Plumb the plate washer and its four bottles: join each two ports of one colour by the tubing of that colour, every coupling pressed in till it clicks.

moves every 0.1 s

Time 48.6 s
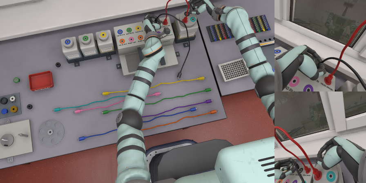C576 R552724397410544494496504600000t515536590i516546591m506537557e617709307 L523736393556544570579497439000t514469590i516455592m506462553e495714277

hold
hold
Re503495503
Re512490506
Re518485509
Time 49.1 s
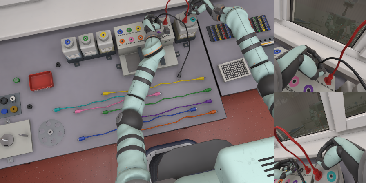C576 R552724397410544494495504600000t515536590i516546591m506537557e620708308 L523736393556544570579497439000t514469590i516455592m506462553e495714277

Re518482510
Re514481509
R501497499e511480509
Re508480509
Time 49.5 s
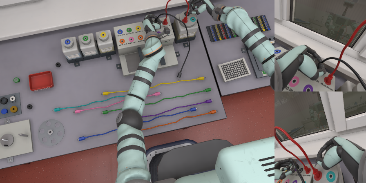C576 R552724397410544494496504600000t515536590i516546591m506537557e628700312 L523736393556544570579497439000t514469590i516455592m506462553e495714277

R500498498e506481508
Re503482507
Re501483506
Re499485506
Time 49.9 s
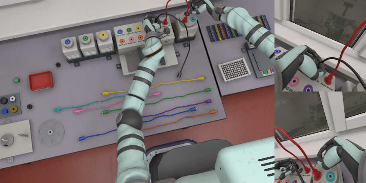C576 R552725397410544494495504600000t515536590i516546591m506537557e631691315 L523736393556544570579497439000t514469590i516455592m506462553e495714277

R500497498e498487505
R504496498t500500499i500500499m500500501e500492502 L497496496
R508495498t500495500i500503500m500499503 L495493493
R515495498t500491500i499505500m500499504 L491489487
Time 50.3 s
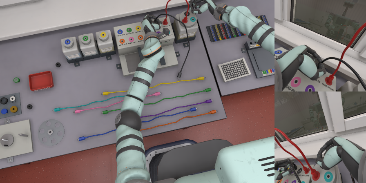C576 R554724397410544494495504600000t515535590i516547591m506537558e633687316 L522735392556544570579497439000t514469590i516455592m506462553e493715276

R523493498i499505501 L488484482
R524492491e522505492 L487478479498502503500
R522493483t500497500i500502500m500500502e528504489 L490472476496504507500t502494498i501506497e474500493
R517494473501500500500 L494467474494506511500t502493497i501507496e474494497
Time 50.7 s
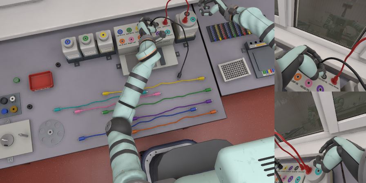C576 R565722394410544494496504600004t515528590i515552592m506536561e644687312 L517727383555549567578499437000t514469590i516455592m506462553e483718271

R512496463m500501501 L498463473492508515500t502492496e479489502
R509498456 L500461472490509517500t502491496i501508495e483486507
R508498454 L500460472489509517500t502490495i502509494m500500499e487483511
R504499455500501500500 L499460474489508517500e491480513
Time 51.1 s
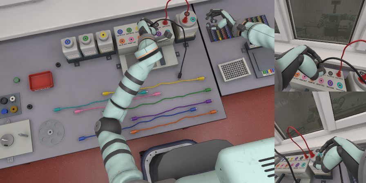C576 R570722377410544495496503600005t515526590i515552592m506537562e659678307 L517712371548570553569507428000t514469590i516455592m506462553e476713272

R499499456500503500500 L498459476490508516500
R489501458499507500500 L497458478490509516500
R480504462499513499500 L495457480490509516500
R473507466500517497500 L493456482490508516500
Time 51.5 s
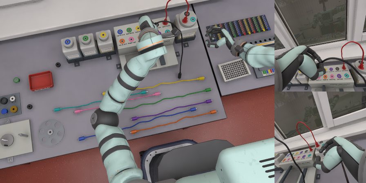C576 R566723360410543506508503600005t515526590i515552592m506537562e658662309 L515695361535587536557511419000t514468590i516455592m506462552e474703279

R468509468500520496500 L493456482490508516500e502466520
R465509468499521496500e452514523 L494456482490508516500
R464509467499522496500 L494456482491508516500e499458517
R464509467499522496500 L495455481491508516500e486444512
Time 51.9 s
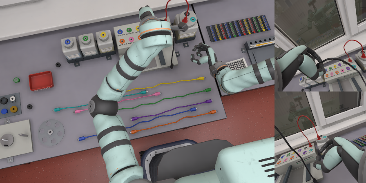C576 R553727347419548533539503592005t515526590i515552592m506537562e638666318 L512677353516597519544511411000t514468590i516455592m506462552e474688287

R463508467500522497500 L494456481490508516500e477429506
R462507467501522497500e423524503 L493457481490507516500e477422498
R463508467500521497500e428530494 L493458480490507515500e485425491
R467507470500520498500e437527487 L495458480491508514500e492433488
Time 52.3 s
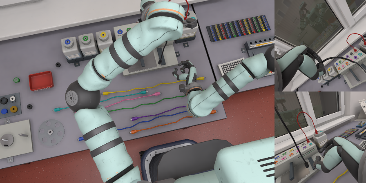C576 R540731335433551554564501577005t515526590i515552592m506537562e606675320 L509661346495600506533508406000t514468590i516455592m506462552e465655286

R473505475500517498500e445518484 L496461482491508513500e499442487
R483503482500512499500e473507492 L497469486493505510500e503457489
R491501490500506500500e480503492 L499479491495503507500t502492496i502508495e504472492
R497500496500503500500 L501488496498502504500t502494498i501506497e502486495
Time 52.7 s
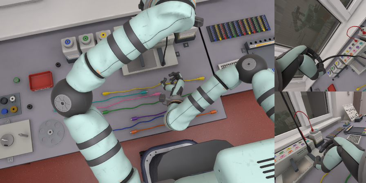C576 R530734326448553567579500562005t515526590i515552592m506537562e588680314 L506647339478597496523501403000t514468590i516455592m506462552e465634281

L501495498t501496498i500504497e501496499
Lm500500501e501503502
hold
Li501505498
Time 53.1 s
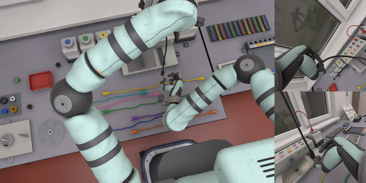C576 R530734326449553568580500560005t515526590i515552592m506537562e587680314 L506645338475597495522500402000t514469590i516454592m506462553e465633280

hold
hold
L502498498
R501499500 L503499498
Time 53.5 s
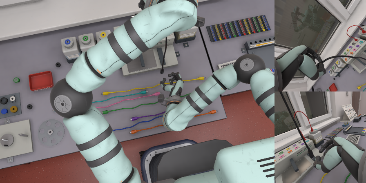C576 R530734326449553568580500561005t515526590i515552592m506537562e587679314 L506645338475597495522501402000t514469590i516454592m506462553e465633280

L503499499
L502498499
hold
hold
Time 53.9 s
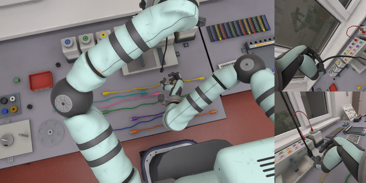C576 R530734326449553568580500560005t515526590i515552592m506537562e588680314 L506645338475597495522500402000t514469590i516454592m506462553e466633280

hold
hold
hold
hold
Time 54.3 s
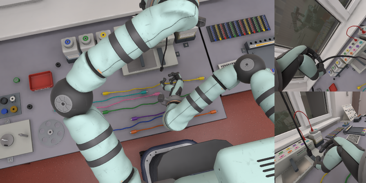C576 R530734326449553568580500560005t515526590i515552592m506537562e588680314 L506645338475597495522501402000t514469590i516454592m506462553e466633280

hold
hold
hold
hold
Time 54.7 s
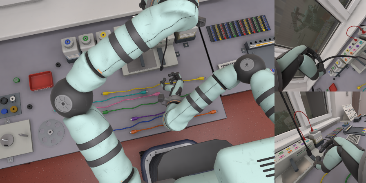C576 R530734326449553568580500560005t515526590i515552592m506537562e588680314 L506645338475597495522501402000t514469590i516454592m506462553e466633280

hold
hold
hold
hold
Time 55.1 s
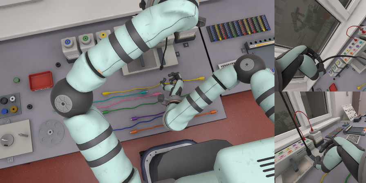C576 R530734326449553568580500561005t515526590i515552592m506537562e588680314 L506645338475597495522501402000t514469590i516454592m506462553e466633280

hold
hold
hold
hold
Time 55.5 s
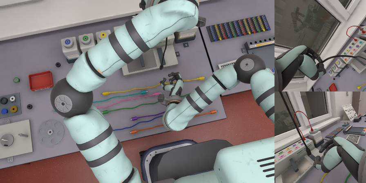C576 R530734326449553568580500561005t515526590i515552592m506537562e588680314 L506645338475597495522501402000t514469590i516454592m506462553e466633280

R500498502
R499496506
R497494511499500501500
R495494513
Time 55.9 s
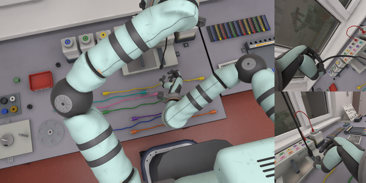C576 R529733329449553567580500560005t515526590i515552592m506537562e589680315 L506645338475597495522501402000t514469590i516454592m506462553e466633280

R494494514499499501500e511510501
R495494514e512514500
R495495512500500501500
R496497509500500501500
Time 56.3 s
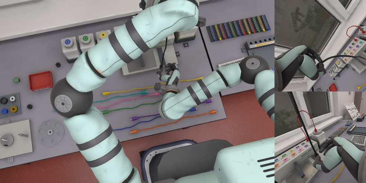C576 R526731335448553567580502561005t515526590i515552592m506537562e593684315 L506645338475597495522501402000t514469590i516454592m506462553e465633280

R497498505
R498498502e503508498
R499498500
hold
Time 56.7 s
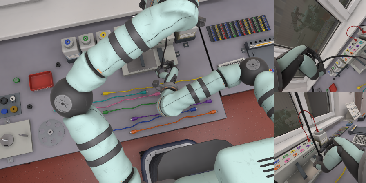C576 R524731337448553566579502561005t515526590i515552592m506537562e594686314 L506645338475597495522501402000t514469590i516454592m506462553e465633280

hold
Rt500503500i500497500
Rt500505500i500495500
hold
Ri501495500
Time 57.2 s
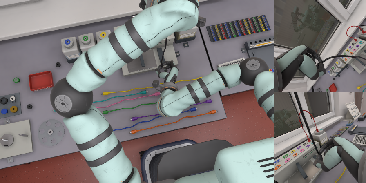C576 R524731337448553566579502561000t515530590i515548592m506537562e594686314 L506645338475597495522501402000t514469590i516454592m506462553e465633280

Rt500502500i501495500
Rt500498500i500499500
Rt500502498i500497497
Rt501506496i501495495m500500497
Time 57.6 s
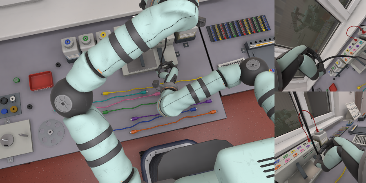C576 R524731337448553566579502561000t515530590i516546592m506537562e594686314 L506645338475597495522501402000t514469590i516454592m506462553e465633280

Ri501495497
R501496499i501494497
R501494499m500500497
R500494499i501493497
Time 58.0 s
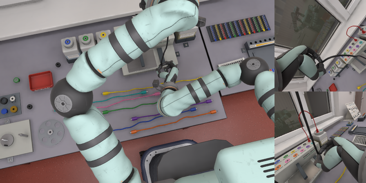C576 R524730337448553566579502561000t515530590i516546591m506537559e594686314 L506645338475597495522501402000t514469590i516454592m506462553e465633280

R500494499t500507497m500500497
Rt501507497m500500497
Ri502493496
Rt501509496i502492495m500500498
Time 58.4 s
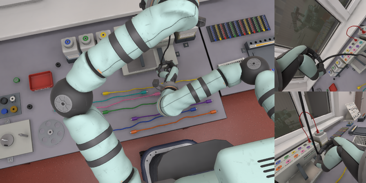C576 R524729337448553566579502561000t515530590i516546592m506537555e593685315 L506645338475597495522501402000t514469590i516454592m506462553e465633280

Rm500500498
hold
Rt501508496i500492495m500501498
Rt501506497i500494497m500501499
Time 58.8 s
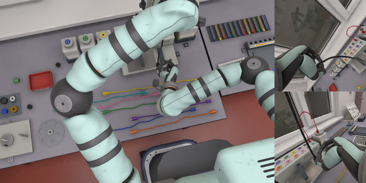C576 R524729337448553566579502561000t515534589i518542590m506537553e593685315 L506645338475597495522501402000t514469590i516454592m506462553e465633280

Rt501507497
Ri499494497
Ri500493496
Rt502508496i501492495
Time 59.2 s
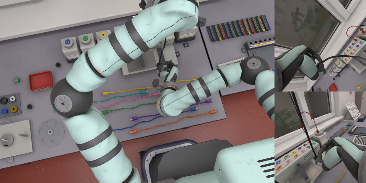C576 R524729337448553566579502561000t514534590i516543591m506538552e593685315 L506645338475597495522501402000t514469590i516454592m506462553e465633280

hold
Rt502504498i501496498m500501498
Rt501501500i500498500m500500499
Ri500498499m500499502
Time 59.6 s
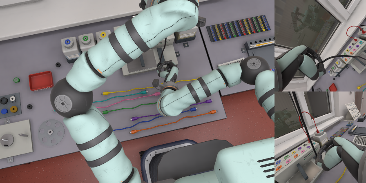C576 R524729337448553566579502561000t514534590i516543591m506539551e593685315 L506645338475597495522501402000t514469590i516454592m506462553e465633280

Rm500499504
Rt501502499m500499504
Rm500500503
hold
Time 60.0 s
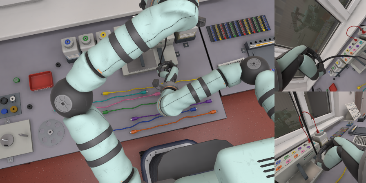C576 R524729337448553566579502561000t515533590i516542591m506537556e593685315 L506645338475597495522501402000t514469590i516454592m506462553e465633280

hold
Rm500500501
hold
Rt500501499i500499499
Rt500499500i499503500m500500502
Rt500495500i499507500m499501503
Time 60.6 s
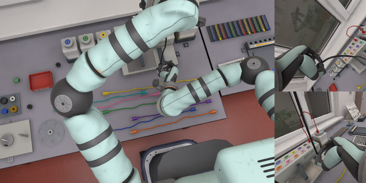C576 R524729337448553566579502561000t514533590i516544591m506537558e593685315 L506645338475597495522501402000t514469590i516454592m506462553e465633280

Rt500494500i499509500m499501503
Rm500500502
hold
Rm500500501
Rm500500501
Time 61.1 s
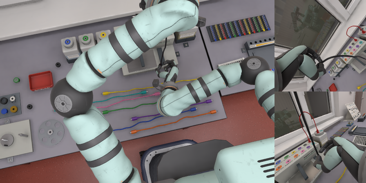C576 R524729337448553566579502561005t514527590i515552591m505538561e593685315 L506645338475597495522501402000t514469590i516454592m506462553e465633280

hold
hold
R501500500m500499501
R500502500501500499500
R500502499
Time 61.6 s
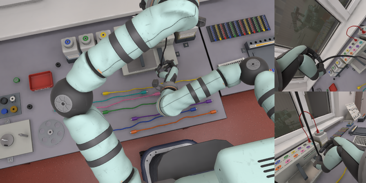C576 R524730337448553567579502561005t514527590i515552591m505537562e593685314 L506645338475597495522501402000t514469590i516454592m506462553e465633280

R500502499501500499500
hold
hold
R501499499
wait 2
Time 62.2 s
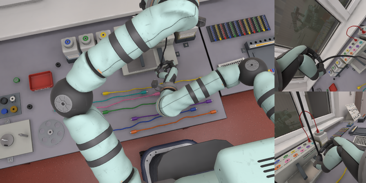C576 R524731337448553567579500561005t514527590i515552591m505537562e593686314 L506645338475597495522501402000t514469590i516454592m506462553e465633280

R501498500
R501498501
R501499502
R500499502
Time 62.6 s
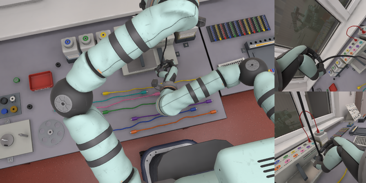C576 R524731338448553567579500561005t514527590i515552591m505537562e593686314 L506645338475597495522501402000t514469590i516454592m506462553e465633280

R499498502
hold
R500499500
hold
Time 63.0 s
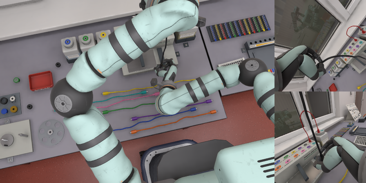C576 R523731339448553567579500561005t514527590i515552591m505537562e593687314 L506645338475597495522501402000t514469590i516454592m506462553e465633280

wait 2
R501498499t500504500i500496500
hold
Ri500496500
Rt500503500i500495500
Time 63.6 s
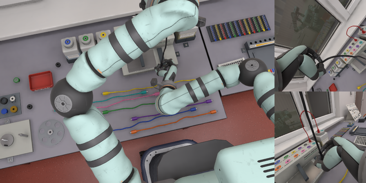C576 R523731339448553567579500561000t514530590i515549591m505536562e593687314 L506645338475597495522501402000t514469590i516454592m506462553e465633280

hold
Rt500503500i500495500
Rt500500499i500499499
Rt501503498i501496497m500500499
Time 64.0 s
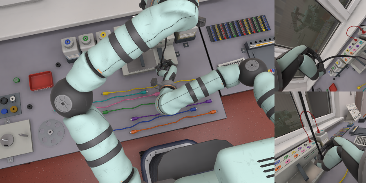C576 R523731339448553567579500561000t514531590i516546592m505536562e593687314 L506645338475597495522501402000t514469590i516454592m506462553e465633280

Rt501504498i501495497m500500497
hold
R501498499i500498500m500500497
R501496499t500503499i500497499m500500497
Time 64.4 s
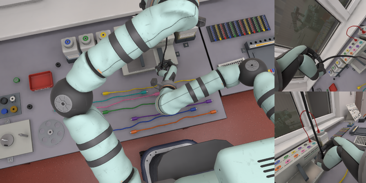C576 R523731339448553567579500561000t515533589i516543590m506536559e593687314 L506645338475597495522501402000t514469590i516454592m506462553e465633280

R501495499t501504498i501496498
R501495499t501506497i501495497m500500497
R501496499t501507497i501494497
Rt501508496m500500498
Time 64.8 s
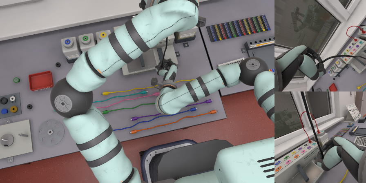C576 R524730339448553567579500561000t515534589i517542590m506537555e593686314 L506645338475597495522501402000t514469590i516454592m506462553e465633280

Rt501508496i501493496m500500498
R500498499t501509496m500501498
Ri500493496
Rt501507496i500494496
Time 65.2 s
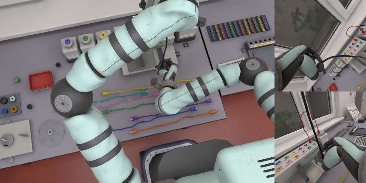C576 R523730339448553567579500561000t514534590i517542591m506537553e593686314 L506645338475597495522501402000t514469590i516454592m506462553e465633280

Rt501501498i500500498m500499504
Rt500495500i498506500m500500505
Rt500492501i497510501m500498507
Rm500500505
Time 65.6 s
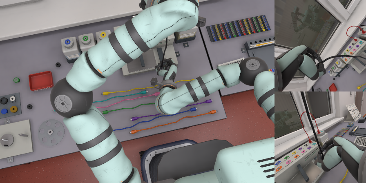C576 R523730339448553567579500561000t514531590i516547591m506537558e593686314 L506645338475597495522501402000t514469590i516454592m506462553e465633280

Rm500500504
hold
hold
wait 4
R501499498
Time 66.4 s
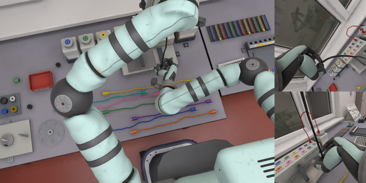C576 R523730339448553567579500561005t514527591i515552591m506536562e593686314 L506645338475597495522501402000t514469590i516454592m506462553e465633280

R502501498
R502502498
R501501498
hold
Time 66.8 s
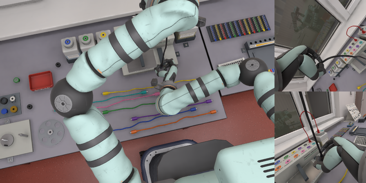C576 R524731339448553567579500561005t514527591i515552591m506536562e593686314 L506645338475597495522501402000t514469590i516454592m506462553e465633280

hold
R501499499
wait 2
R501498498
R502498498
R503498498
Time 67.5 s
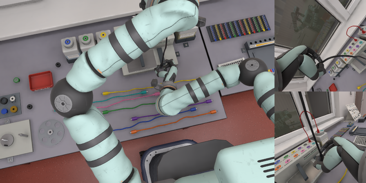C576 R524731338448553567579500561005t514527591i515552591m506536562e593686314 L506645338475597495522501402000t514469590i516454592m506462553e465633280

R503498497
R503498497
hold
hold
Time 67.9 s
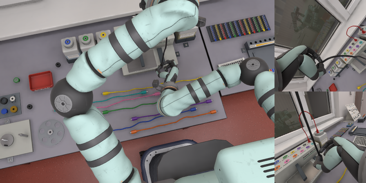C576 R525731338448553567579500561005t514527591i515552591m506536562e594686314 L506645338475597495522501402000t514469590i516454592m506462553e465633280

R501498499
hold
hold
Rt500506500i500495500
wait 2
Rt500503500i500495500
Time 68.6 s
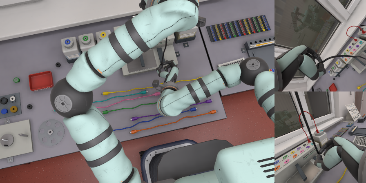C576 R525731338448553567579500561000t514531591i515548592m506536562e594686314 L506645338475597495522501402000t514469590i516454592m506462553e465633280

Rt500499499i500499499
Rt501503497i501496497m500500499
Rt502508495i502491495m500500497
Rt502510495i502490495
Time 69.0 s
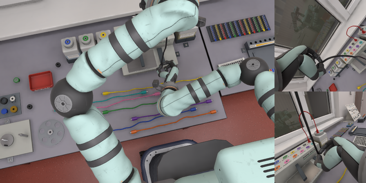C576 R525731338448553567579500561000t515531590i516547591m506537561e594686314 L506645338475597495522501402000t514469590i516454592m506462553e465633280

Rt501510495m500500497
R501497499m500500497
R501496499
R501496499m500500497
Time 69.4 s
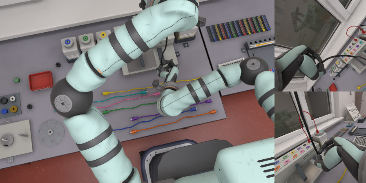C576 R525730338448553567579500561000t514531591i517546592m506537557e594686314 L506645338475597495522501402000t514469590i516454592m506462553e465633280

R500496499
hold
R501498499m500500498
hold
hold
